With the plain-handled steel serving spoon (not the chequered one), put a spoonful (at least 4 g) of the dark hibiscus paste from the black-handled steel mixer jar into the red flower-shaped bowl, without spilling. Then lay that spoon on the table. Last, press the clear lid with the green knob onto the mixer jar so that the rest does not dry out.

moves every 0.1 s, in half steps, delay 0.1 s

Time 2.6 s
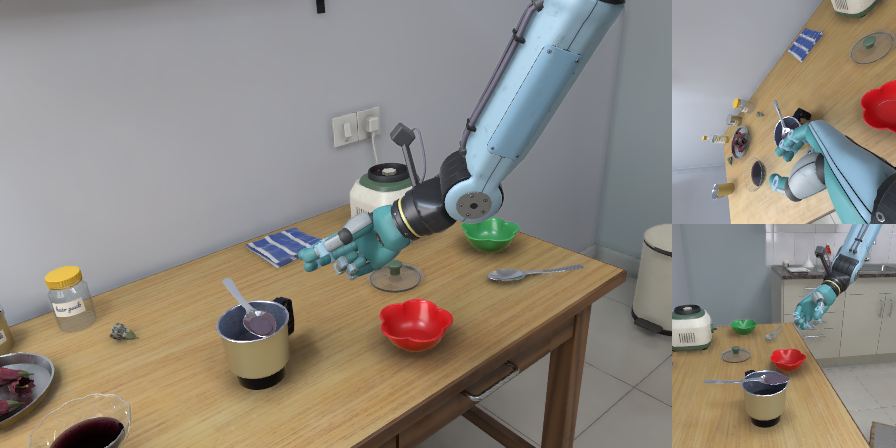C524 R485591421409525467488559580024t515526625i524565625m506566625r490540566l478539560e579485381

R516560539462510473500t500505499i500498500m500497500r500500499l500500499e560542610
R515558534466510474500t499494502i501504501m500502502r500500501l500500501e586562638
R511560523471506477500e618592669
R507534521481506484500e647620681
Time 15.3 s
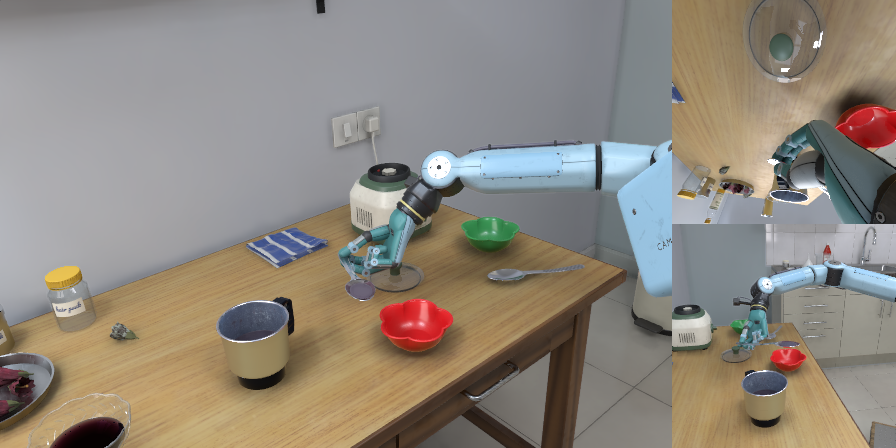C524 R498623482402511486514598485000t515542624i525552625m506555625r490543556l478541551e629581446

R608542524498518499500e602508488
R607542523500518500500e595510484
R600538522500518500500e587508482
R589532519500516500500
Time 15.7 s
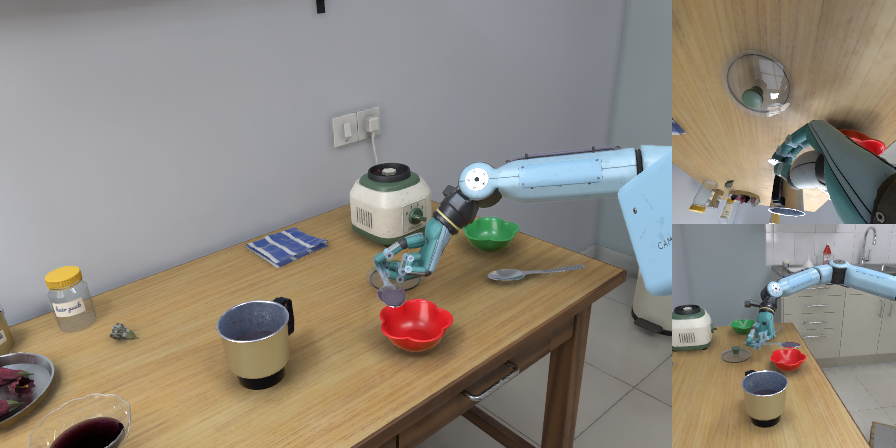C524 R515630486401511496512598483000t515542624i525552625m506555625r490543556l478541551e645581444

R574528516500514500500
R555520511
R537514507500506500500
R522506504
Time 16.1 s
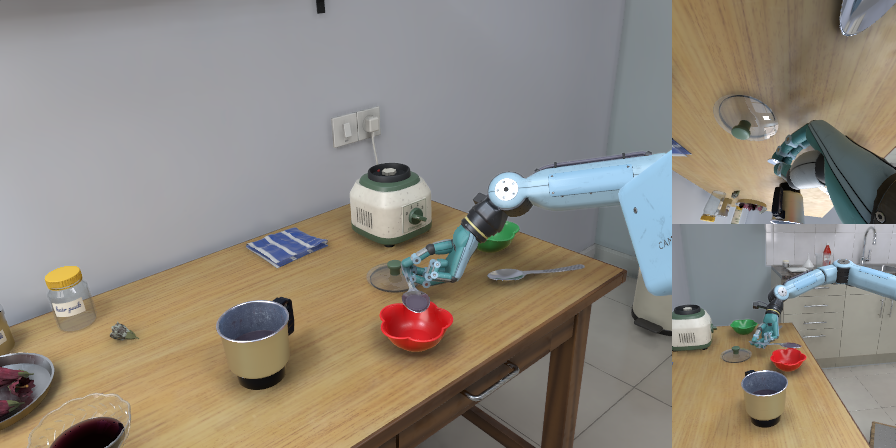C524 R527635489401511504510598483000t515542624i525552625m506555625r490543556l478541551e655582442

hold
hold
Rt509537478
hold
